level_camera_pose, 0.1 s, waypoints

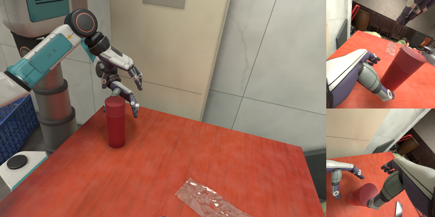R -108 341 643, 1 100 0, 98 -1 22, 93, tips 15 -10 122, 22 103 119, 4 105 123, -13 106 120, -28 101 99. L -124 485 692, -8 52 -85, -100 -1 9, 93, tips 15 10 122, 22 -103 119, 4 -105 123, -13 -106 120, -29 -102 98. Camera 594, 5 55 83, 100 -9 0
R473585411501600500598499522093t500500500i500500500m500500500r500500500l500500500 L469621423492552415400499509093t500500500i500500500m500500500r500500500l500500500

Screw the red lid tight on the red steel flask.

R473585411500600499598500521092 L469620426491552415400499510093r500500499l500501500
